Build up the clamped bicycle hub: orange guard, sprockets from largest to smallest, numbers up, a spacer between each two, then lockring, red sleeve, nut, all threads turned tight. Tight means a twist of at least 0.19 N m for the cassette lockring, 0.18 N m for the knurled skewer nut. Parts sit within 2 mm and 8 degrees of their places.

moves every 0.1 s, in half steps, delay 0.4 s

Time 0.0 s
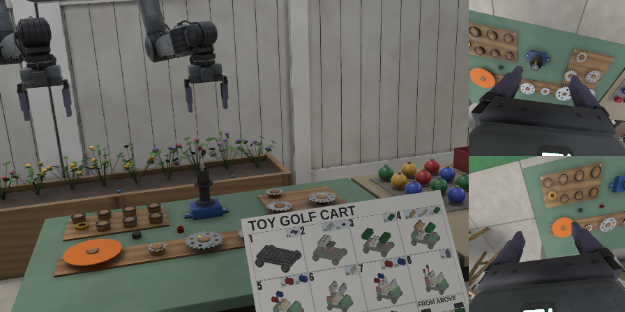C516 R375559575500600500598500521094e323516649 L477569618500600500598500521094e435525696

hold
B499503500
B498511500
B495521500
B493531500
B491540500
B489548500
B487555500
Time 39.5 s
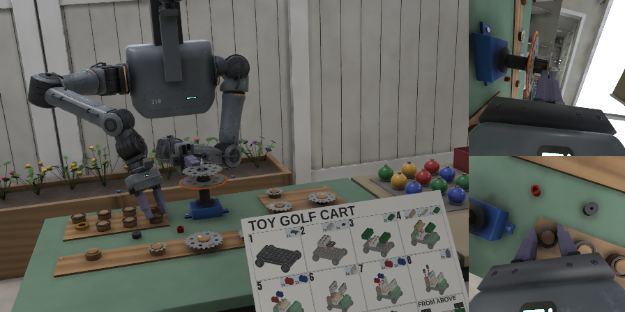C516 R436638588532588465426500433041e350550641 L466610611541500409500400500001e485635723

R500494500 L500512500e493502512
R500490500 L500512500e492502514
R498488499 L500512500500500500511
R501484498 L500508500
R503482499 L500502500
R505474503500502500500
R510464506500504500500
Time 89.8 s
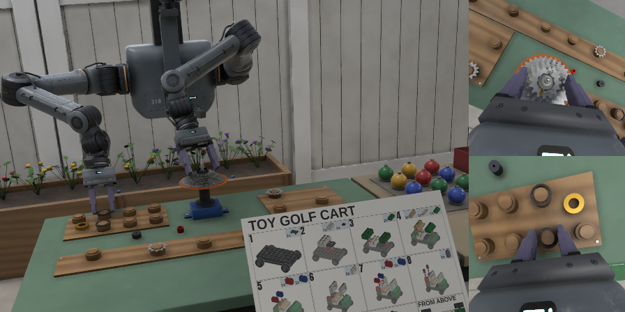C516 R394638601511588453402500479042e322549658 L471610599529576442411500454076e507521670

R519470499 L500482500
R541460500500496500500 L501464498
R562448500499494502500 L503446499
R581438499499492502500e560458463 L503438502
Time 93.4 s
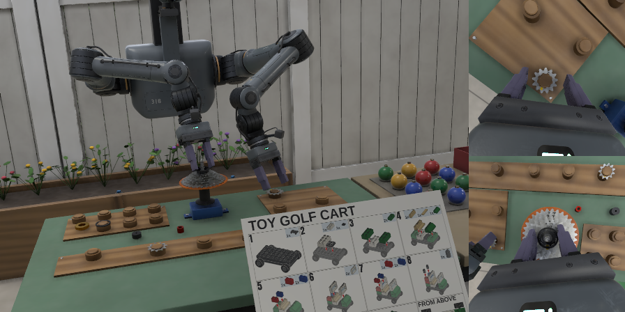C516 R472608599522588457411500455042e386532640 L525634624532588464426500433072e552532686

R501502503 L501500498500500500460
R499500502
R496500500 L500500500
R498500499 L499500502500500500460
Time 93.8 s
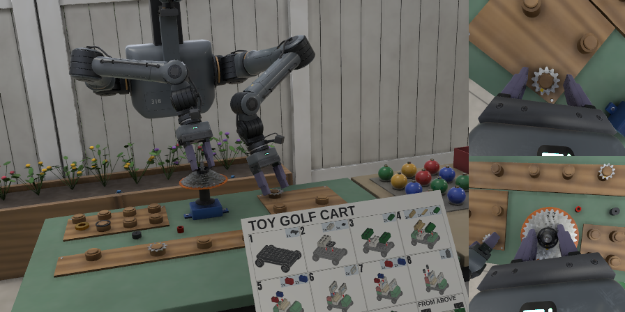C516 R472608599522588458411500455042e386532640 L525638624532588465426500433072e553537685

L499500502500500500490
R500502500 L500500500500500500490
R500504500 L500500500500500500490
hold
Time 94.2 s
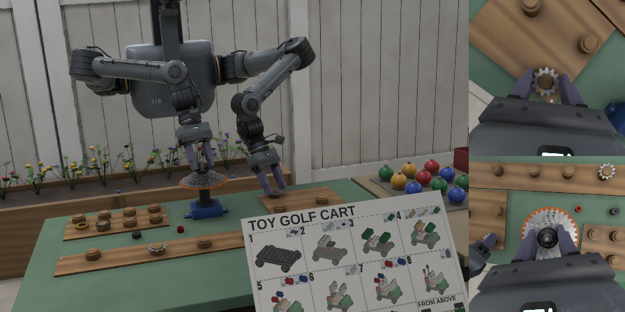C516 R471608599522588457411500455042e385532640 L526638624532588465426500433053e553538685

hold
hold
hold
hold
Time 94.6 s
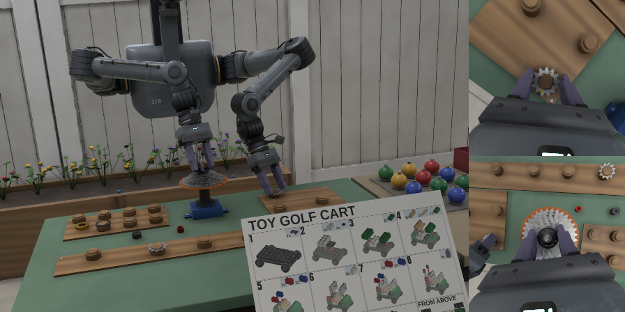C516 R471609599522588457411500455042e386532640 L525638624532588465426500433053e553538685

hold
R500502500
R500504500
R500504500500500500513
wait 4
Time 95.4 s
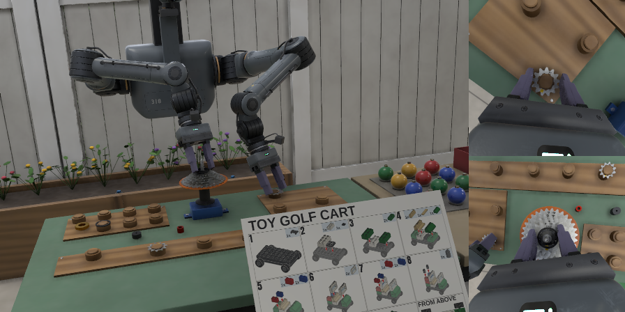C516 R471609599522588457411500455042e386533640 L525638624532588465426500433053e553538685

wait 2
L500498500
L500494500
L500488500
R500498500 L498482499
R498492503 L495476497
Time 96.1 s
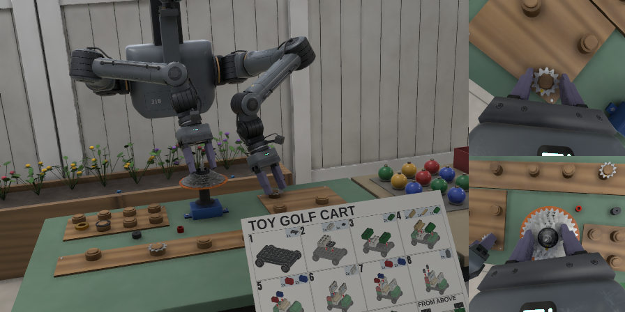C516 R471610599522588457411500455055e386533640 L525638624532588465426500433053e553538685

R495484509 L488468493500502500500
R490468517 L470454488500506500500
R484456525500500500504 L452440480500508500500
R474458522500502500500 L435428473501508498500e453452481
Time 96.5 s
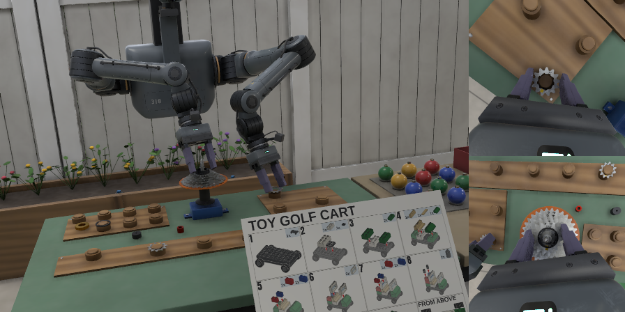C516 R471609599522588457411500455055e386533640 L525636624532588464426500433053e553536686

R461472512e464476507 L426422468501510498500e437434481
R438498495500506500500 L421422465500512500500e435436484
R419524480500508500500 L420424462500514500500e442452486
R409540470502510501500 L419430461500514500500e436456487
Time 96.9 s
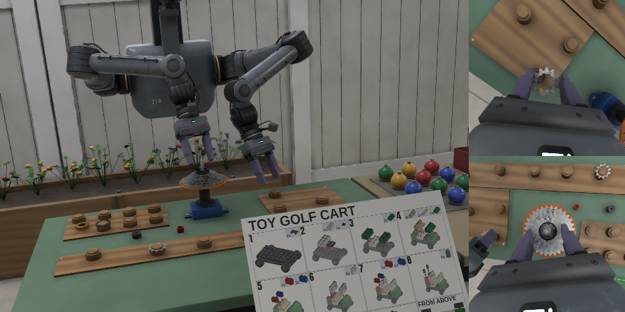C516 R469603603522588457411500455055e383529641 L519626621531588463424500436053e550531685

R404548462502510501500 L417434460500514500500e426450493
R401552460500510500500 L417446460500514500500e425464490
R401552460500510500500 L419462461500512500500e433484485
R401550460500510500500 L424482464499508502500e436498480
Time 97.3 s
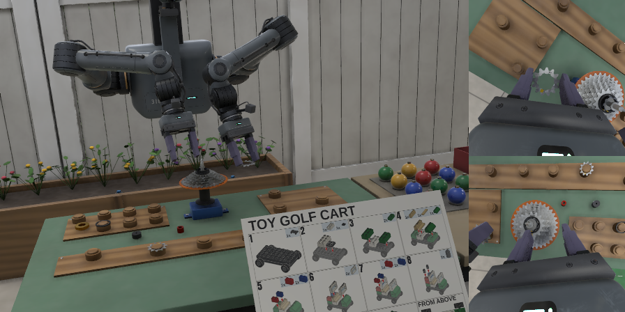C516 R456602603520588456409500458059e371527641 L502608614528588461418500443053e536519681

R401550460500512500500 L433498469499506502500
R401552460500512500500 L451514477
R402552461500510500500 L468522484498502499500
R409546465497510501500 L484528491
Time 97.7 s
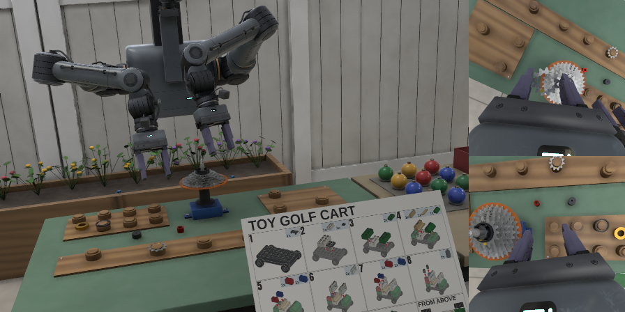C516 R435613594516588455406500466059e354534642 L483597605524588458413500451053e520511678

R421540469497508501500 L497532498
R442530477500506500500 L502532501
R467518486500504500500e486502508 L502526501
R485508494500502500500 L502518501
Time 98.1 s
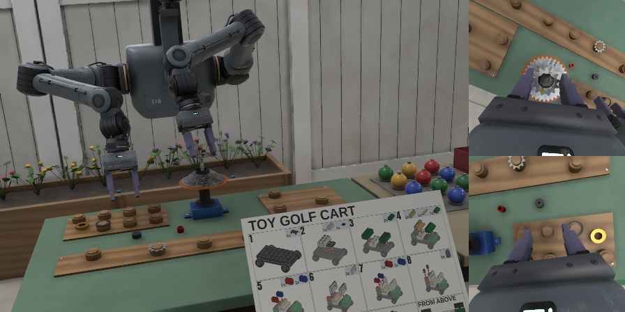C516 R412624585513588454404500474059e339542647 L472598600522588457411500454053e509514674

L500512500
R500500500
hold
hold
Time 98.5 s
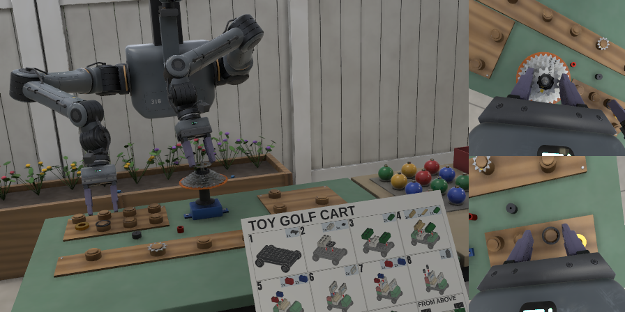C516 R400631580510588453402500478059e333545650 L471605599522588457411500454053e509517672

R500504500 L503504499
R500508500 L503510499
R500514500
R500518500 L502502501
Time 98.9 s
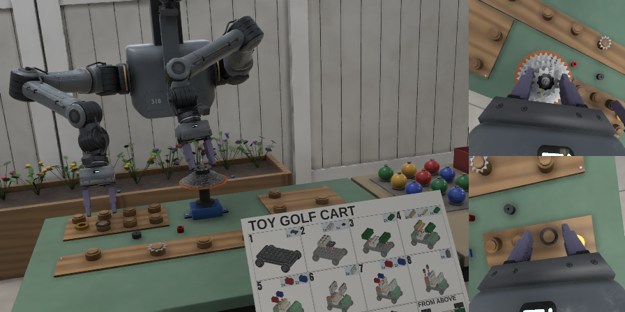C516 R398631580510588453402500479059e333545650 L471607599522588457411500454053e509518672

R500522500 L500500500
R500522500 L497500498
R500516500 L499500497
R500510500500500500460
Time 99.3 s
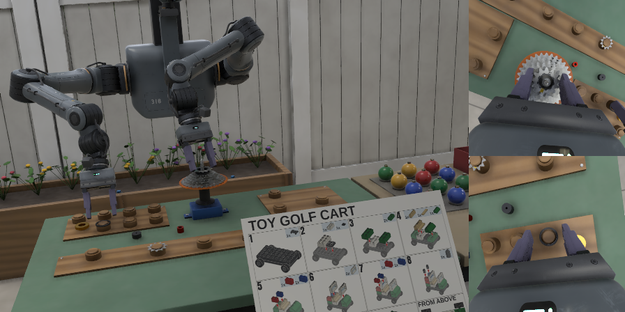C516 R398634580510588453402500479059e333546650 L472608599522588457411500454053e509519671

R500504500500500500460 L503500499
R500502500500500500460 L503502504
L499502502
L496502500
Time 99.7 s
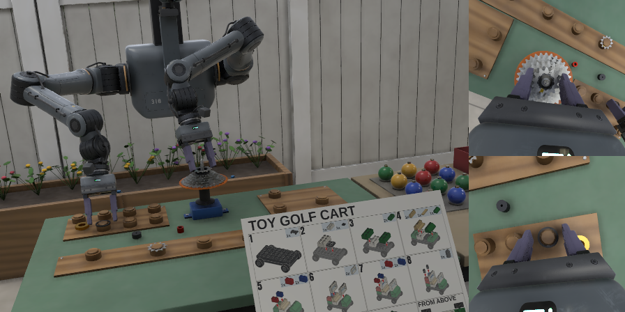C516 R398638580510588453402500479059e333548649 L471608599522588457411500454053e509519671

R500500500500500500460 L498500499
R498500499500500500490 L500500500
R498500499500500500490
R500500500500500500490 L501502498
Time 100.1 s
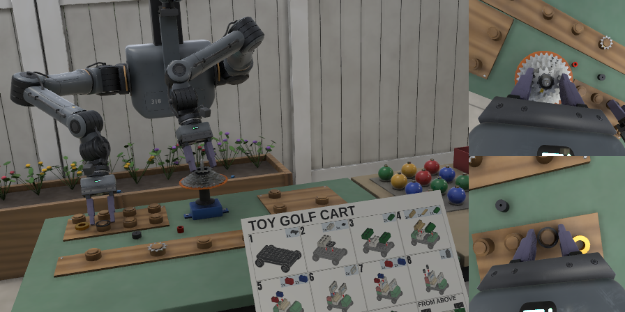C516 R398638580510588453402500479042e333549649 L471608599522587457411500454053e509519671

hold
L500502500
hold
hold
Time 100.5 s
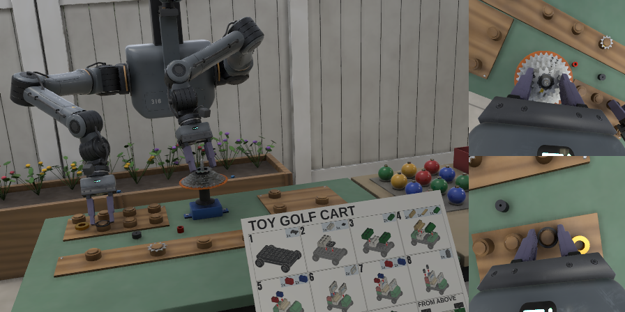C516 R398638580510588453402500479042e333549649 L471609599522588457411500454053e509519671

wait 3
L500502500
R500496500
R500494500 L500502500500500500515
R500488500
R500484500
R504480500
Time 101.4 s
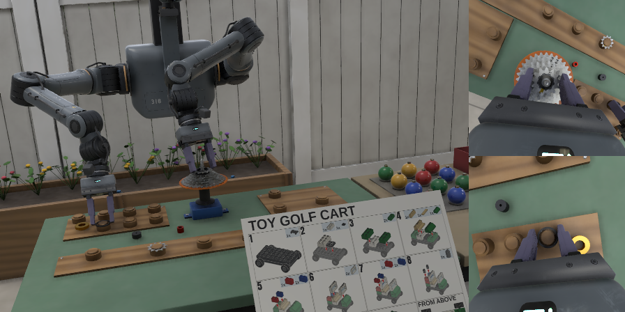C516 R398638580510588453402500479042e333549649 L471609599522588457411500454053e509520671

R510476503
R527466508500498500500
R546456512500496500500 L500498500
R565448518500494500500 L502490501
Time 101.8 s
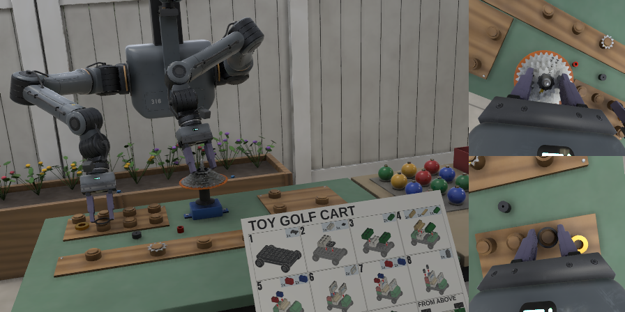C516 R398636580510588453402500479042e333548650 L471609599522588457411500454056e509520671

R577442522500492500500e541464484 L503480499
R583438524500490500500e551460483 L501462498
R583440524502490501500e555464483 L503448502
R585444525502492501500e557468484 L518448508
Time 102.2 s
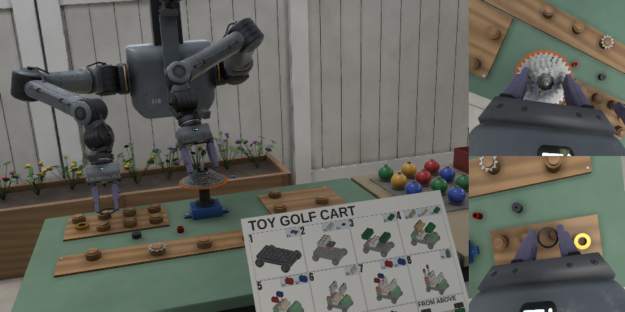C516 R404628582511588453403500477042e335544649 L471609599522588457411500454068e509520671

R588446524500490500500e561468486 L540460515
R590450523500488500500e566468489 L569480527
R593450522500488500500 L592498536
R593452522500488500500 L606508541e594492541
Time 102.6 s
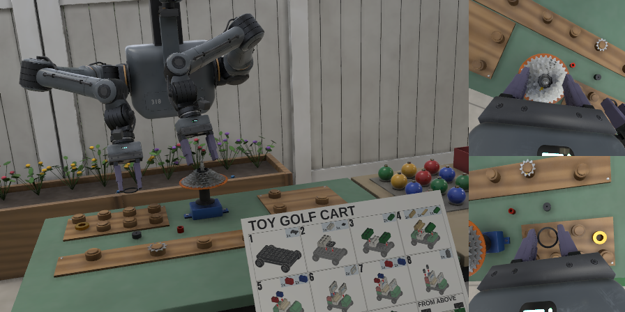C516 R422615587514588454405500470042e346537645 L472601599522588457411500454068e510516673

R592456524500490500500 L609512543e594494548
R588466524500492500500 L607512542
R582478521500492500500 L607512542
R573494518501494498500 L604512540
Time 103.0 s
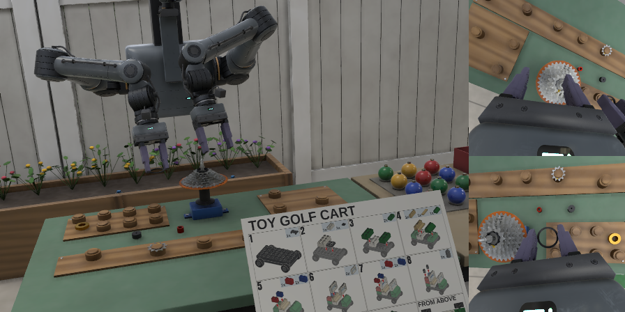C516 R442603592518588456407500462042e360530642 L486596605522587457411500454068e524511679

R560506515 L591510535
R540518511498498499500 L564508525e544508543
R522524506 L538504514
R506528501 L515502506
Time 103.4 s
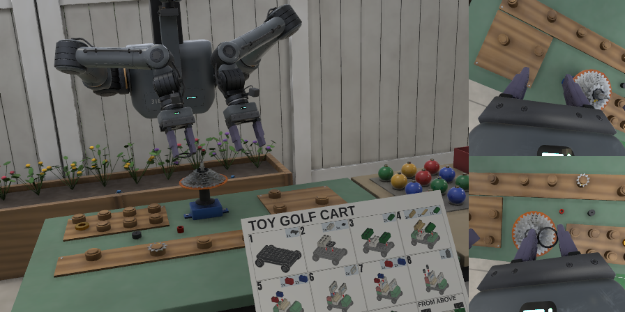C516 R462596597521588457410500456042e376525642 L510599614522587457411500454068e545512691

R500530500
R500528500 L500500500
R500526500
R500520500
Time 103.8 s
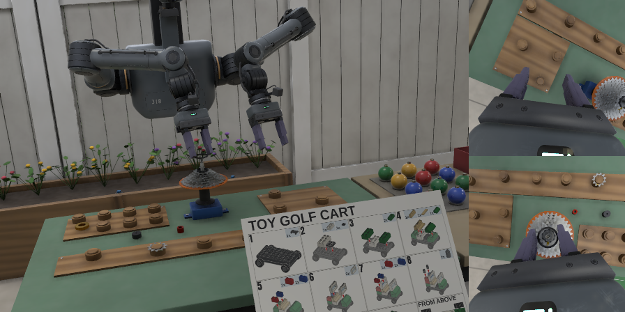C516 R471598599522588457411500454042e385527641 L525600620522587457411500454068e556514701

R498512499
hold
hold
hold
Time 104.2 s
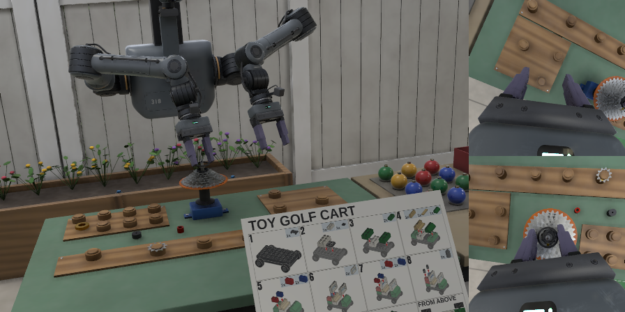C516 R472605600522588457411500454042e385531640 L526600620522588457411500454068e557514701

R500506500
R500510500
R501508503
hold
hold
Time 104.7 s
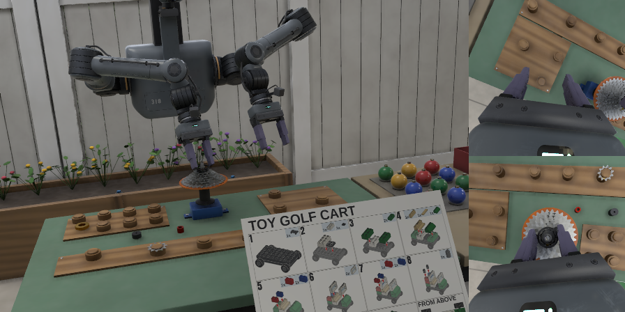C516 R471607599522588457411500454042e385531640 L526600620522588457411500454068e557514701

R498500499
R499500497
R502500497
R502500501
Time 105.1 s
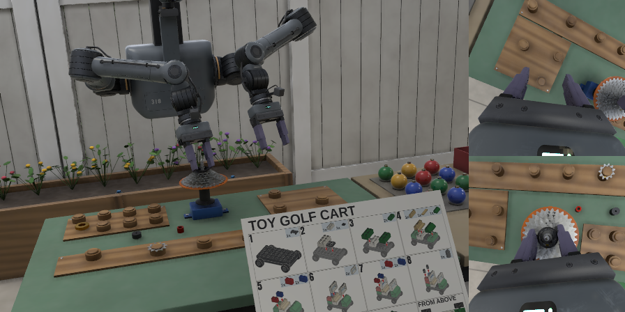C516 R471608600522588457411500454042e385532640 L526600620522588457411500454068e557514701

R501500503
R499502502
R496502500
R498502499
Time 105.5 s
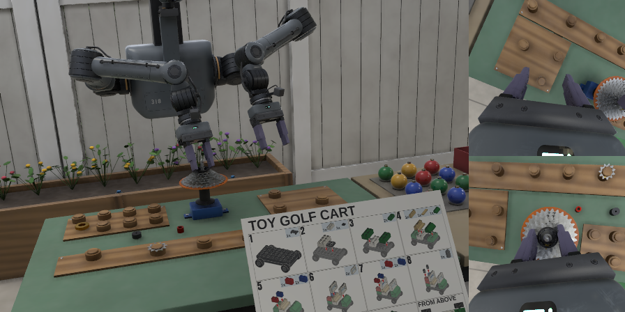C516 R471608599522588457411500454042e385532640 L526600620522588457411500454068e557514701

R500500500
hold
R500500500
hold
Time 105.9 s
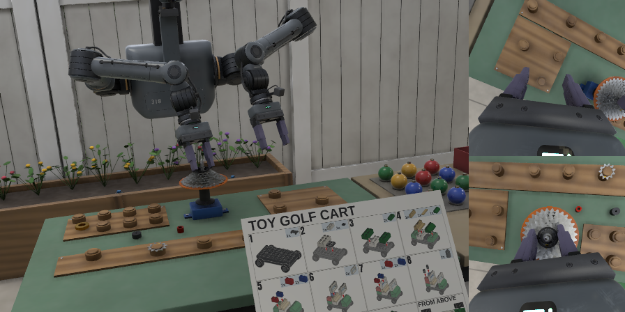C516 R471608600522587457411500454042e385532640 L526600620522588457411500454068e557514701

hold
R500500500500500500513
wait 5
R501496498
R501490498
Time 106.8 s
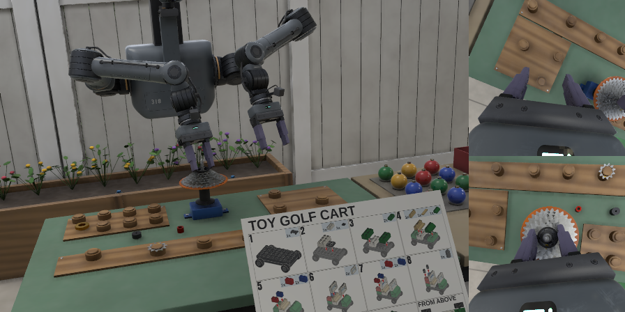C516 R471608600522588457411500454047e385532640 L526600620522588457411500454068e557514701

R494484490498502499509
R485482473498504499500
R474486449496508500500e487490502
R462494424492512498500
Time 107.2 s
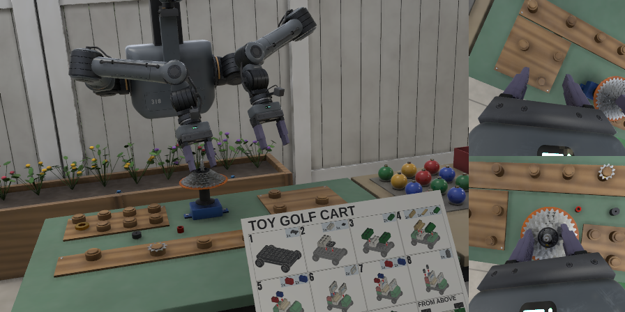C516 R471608599522588457411500454055e385532640 L526600620522588457411500454068e557514701

R455502408489514496500
R449512403489514496500
R450512401489514496500
R448512400489516496500
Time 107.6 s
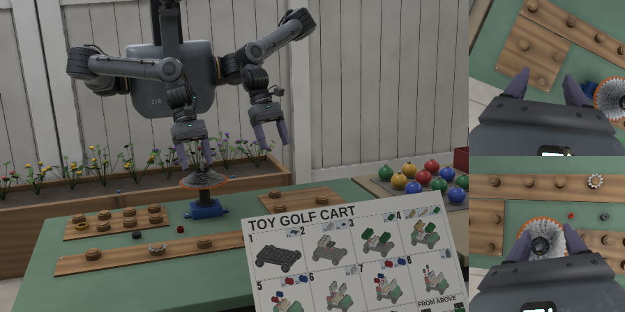C516 R467605591521586454409499458064e384531640 L526600620522587457411500454068e557514701

R452518402489514496500
R457530409490512497500
R464544418492510498500
R473562425495506497500
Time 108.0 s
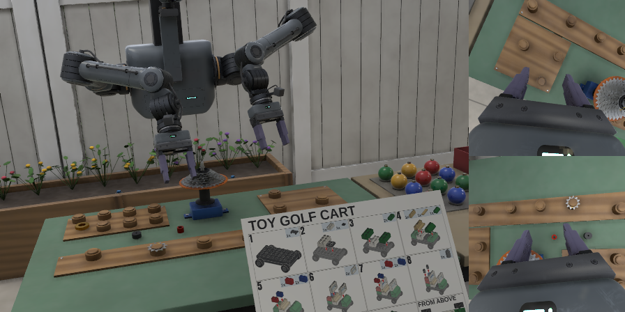C516 R456607569518581445405499469064e379534639 L526600620522588457411500454068e557514701

R482574435497504498500
R485574446
R490560460
R497540473
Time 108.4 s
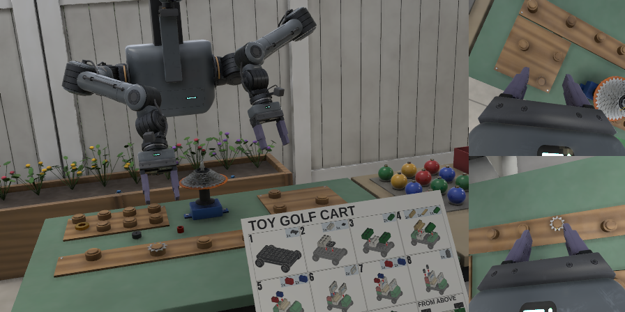C516 R447615549514577438403500478064e380542638 L526600620522587457411500454068e557514701

R499522486
hold
hold
hold
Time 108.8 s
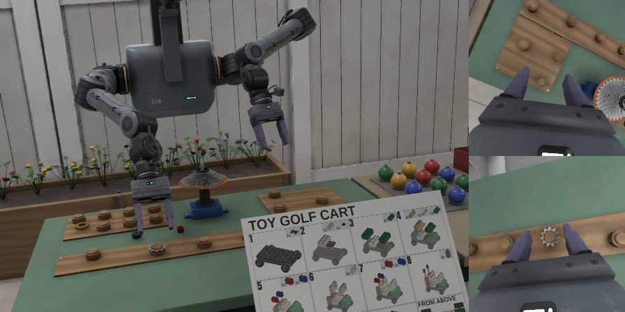C516 R443629538513577437402500479064e388554637 L526600620522587457411500454068e557514701

R502504501
R503508499
R500516500
R500520500
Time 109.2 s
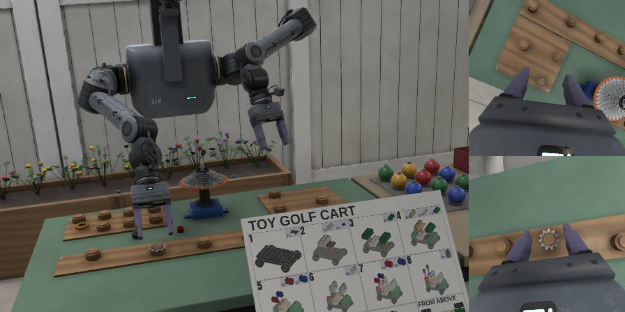C516 R443631537514577437402500479064e390556638 L526600620522588457411500454068e557514701

R500524500
R500522500
R500516500
R500512500
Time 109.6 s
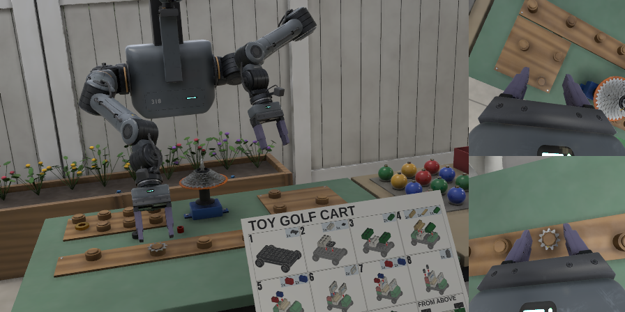C516 R444633537514577437402500479064e391557638 L526600620522588457411500454068e557514701

hold
hold
R500498500500500500460
R500498500500500500460
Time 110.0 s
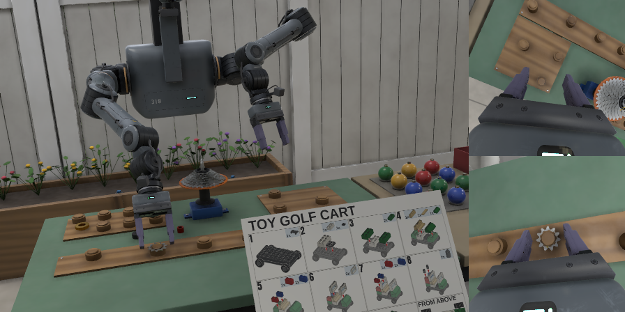C516 R443637537514577437402500479064e392560638 L526600620522588457411500454068e557514701

R500500500500500500460
hold
hold
R500500500500500500460
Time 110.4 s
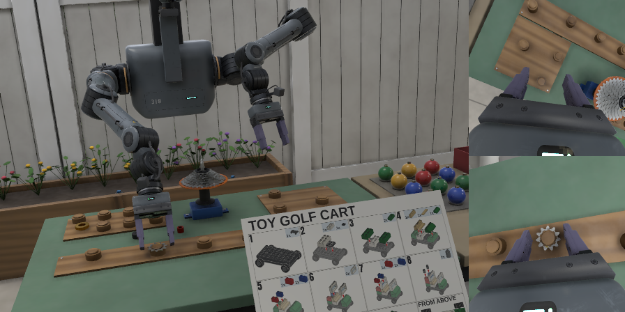C516 R443638537514577437402500479064e392561638 L526600620522588457411500454068e557514701

R500500500500500500490
R500500500500500500490
R500500500500500500490
hold
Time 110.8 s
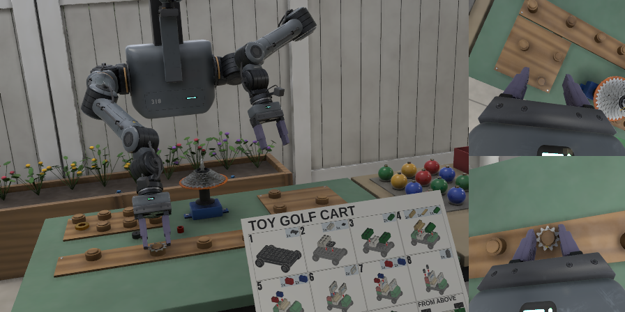C516 R443638537514577437402500479045e392561638 L526600620522588457411500454068e557514701

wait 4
R500496500
R500494500
R500488500
R501482503
R502474508
R505468519500498500500e473464494
R512458544500494500500
R520450566500490500500
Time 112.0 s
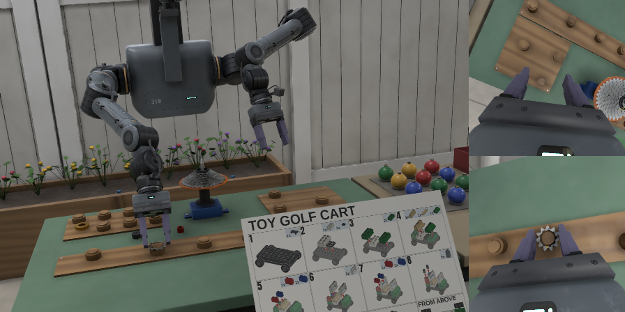C516 R443636537514577437402500479045e391560638 L526600620522588457411500454068e557514701

R526442584500488500500
R530438593500486500500
R534434595502486501500
R540432591502488501500
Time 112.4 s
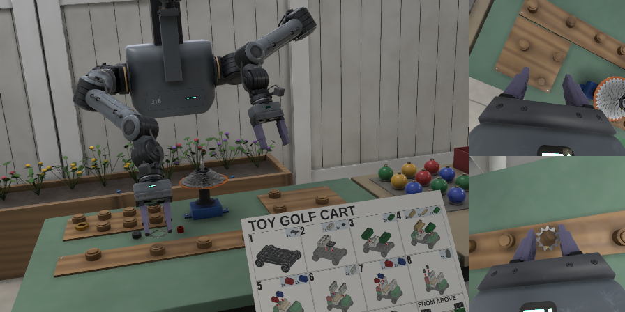C516 R445629542515576437403500477045e385552637 L526600620522587457411500454068e557514701

R545430587502488501500e496446511
R549430585502488501500
R550436583500490500500
R551446581500490500500
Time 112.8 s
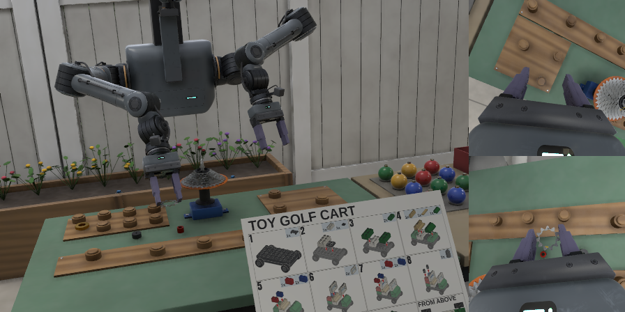C516 R451615562521576439406500467045e374541638 L526600620522588457411500454068e557514701

R546466578503492499500
R540486573502494501500
R529506558500496500500
R519518540
